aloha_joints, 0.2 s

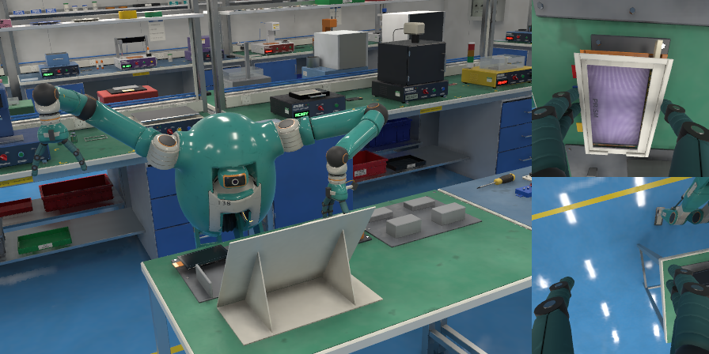R joints 89 146 -56 98 -57 106 77, 222 -575 323, 1 0 -100, 0 100 0, 126, tips 0 -75 146, 12 74 147, -12 74 147. L joints 102 96 -83 131 -85 75 67, 384 299 58, -1 0 -100, 99 17 -1, 109, tips 0 64 146, 12 -62 147, -12 -62 147. Torso joints 404. Base. Camera 1967 -358 824, -91 24 -33, 27 96 -5
[1.781, 1.676, -1.452, 2.279, -1.484, 1.317, 1.166, 0.86, 0.000, 0.064, 0.146, 0.012, -0.062, 0.147, -0.012, -0.062, 0.147, 1.554, 2.550, -0.977, 1.717, -0.992, 1.842, 1.337, 1.00, 0.000, -0.075, 0.146, 0.012, 0.074, 0.147, -0.012, 0.074, 0.147, 0.404, 0.000, 0.000, 0.000]

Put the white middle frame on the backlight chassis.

[1.768, 1.669, -1.458, 2.280, -1.499, 1.305, 1.180, 0.75, 0.000, 0.056, 0.147, 0.012, -0.056, 0.148, -0.012, -0.056, 0.148, 1.554, 2.550, -0.977, 1.717, -0.992, 1.842, 1.337, 1.00, 0.000, -0.075, 0.146, 0.012, 0.074, 0.147, -0.012, 0.074, 0.147, 0.404, 0.000, 0.000, 0.000]
